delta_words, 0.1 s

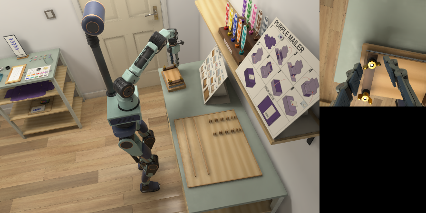R -31 1287 1658, 0 100 0, 63 0 -77, 50. Base. Camera 1399, -9 73 67, 99 12 0

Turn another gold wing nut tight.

R down 1 away 1 tipaway 0 B500500500
